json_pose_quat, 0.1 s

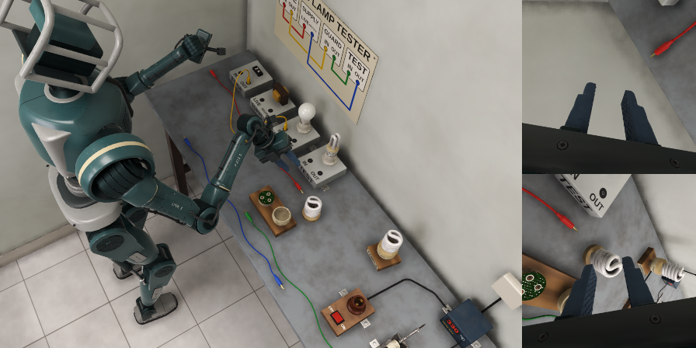R 549 -263 167, 47 -47 -75, 69 -34 64, 32. L 553 333 175, 45 58 -68, -64 -31 -70, 32. Base. Camera -22 -923 1459, 31 44 -84, 85 -52 4
{"right": {"position": [0.549, -0.263, 0.167], "rotation": [0.344, 0.812, 0.463, 0.092], "gripper": 0.032}, "left": {"position": [0.553, 0.333, 0.175], "rotation": [0.397, -0.808, 0.431, -0.066], "gripper": 0.032}, "base": [0.000, 0.000, 0.000]}

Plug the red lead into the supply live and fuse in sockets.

{"right": {"position": [0.552, -0.263, 0.164], "rotation": [0.346, 0.806, 0.474, 0.084], "gripper": 0.042}, "left": {"position": [0.555, 0.333, 0.172], "rotation": [0.396, -0.803, 0.442, -0.061], "gripper": 0.042}}
